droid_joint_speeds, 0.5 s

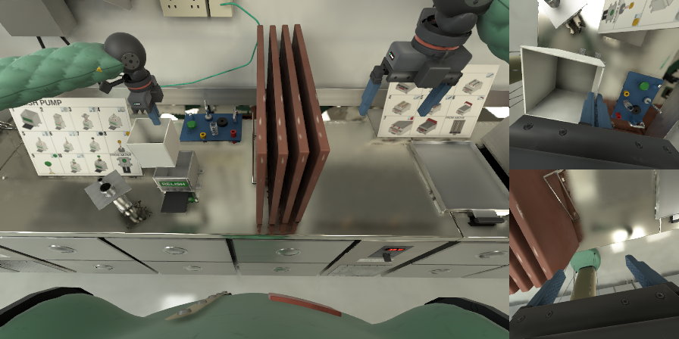R joints 65 60 -45 138 99 -114 75, 508 -269 1346, 0 0 -100, 0 -100 0, 110. L joints 75 63 -82 119 -98 89 -32, 666 319 1158, 0 0 -100, 100 4 0, 2. Torso joints 901. Base. Camera 137 1 1649, 58 1 -82, 2 -100 0

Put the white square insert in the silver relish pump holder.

[-0.01, 0.00, 0.00, 0.00, -0.01, 0.00, 0.00, 0.00, -0.04, -0.03, -0.03, -0.04, -0.05, -0.05, -0.06, 1.00, 0.003, 0.000, 0.000, 0.000]
